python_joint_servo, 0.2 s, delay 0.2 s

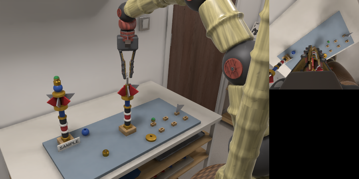R joints 2 19 17 74 0 70 27, 678 -21 1054, 0 0 -100, -48 -88 0, 16. Torso joints 139. Base. Camera -172 520 1471, 74 -51 -44, -56 -83 1
arm.servo_j([0.036, 0.333, 0.299, 1.287, 0.003, 1.215, 0.468])
arm.gripper.move(0.016)
torso.move(0.139)
base.move(0.000, 0.000, 0.000)

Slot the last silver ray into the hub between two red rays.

arm.servo_j([0.181, 0.372, 0.327, 1.287, 0.009, 1.164, 0.635])
